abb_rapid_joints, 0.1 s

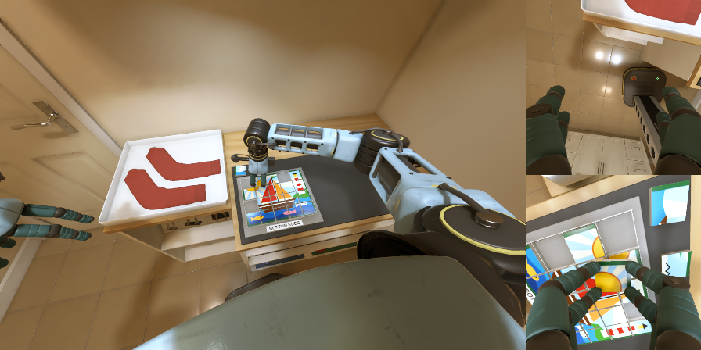R joints 62 38 -77 95 -112 87 -99, 473 -151 75, -1 0 -100, 90 -43 -1, 29, tips 19 -23 131, 19 22 130, -19 22 130, -19 -23 131. L joints 94 85 -79 126 -81 102 -48, 363 331 282, 0 0 -100, 0 -100 0, 112, tips 19 66 131, 19 -66 131, -19 -66 131, -19 66 131. Torso joints 761. Base. Camera 121 -26 631, 54 -21 -82, -37 -93 0
T_ROB_R: MoveAbsJ [61.6,38.3,-77.2,95.1,-112.0,87.1,-99.5], vmax, fine, tool0;
T_ROB_R: g_MoveTo 28.8;
T_ROB_R: Set_thumb [18.6,-22.9,130.5];
T_ROB_R: Set_index [18.6,22.1,130.4];
T_ROB_R: Set_middle [-18.6,22.3,130.5];
T_ROB_R: Set_ring [-18.6,-22.7,130.5];
T_ROB_L: MoveAbsJ [93.6,85.3,-78.9,126.2,-81.1,101.7,-48.1], vmax, fine, tool0;
T_ROB_L: g_MoveTo 111.7;
T_ROB_L: Set_thumb [18.6,66.1,131.0];
T_ROB_L: Set_index [18.6,-66.1,131.0];
T_ROB_L: Set_middle [-18.6,-66.1,131.0];
T_ROB_L: Set_ring [-18.6,66.1,131.0];
Set_torso [761.0];
Set_base [0.0,0.0,0.0];

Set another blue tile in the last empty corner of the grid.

T_ROB_R: MoveAbsJ [63.7,29.4,-79.4,85.5,-112.5,85.4,-113.5], vmax, fine, tool0;
T_ROB_R: g_MoveTo 14.0;
T_ROB_R: Set_thumb [18.6,-17.3,129.2];
T_ROB_R: Set_index [18.6,11.3,127.3];
T_ROB_R: Set_middle [-18.6,11.6,128.0];
T_ROB_R: Set_ring [-18.6,-11.6,127.9];
T_ROB_L: MoveAbsJ [93.7,85.4,-78.9,126.3,-81.0,101.7,-48.1], vmax, fine, tool0;
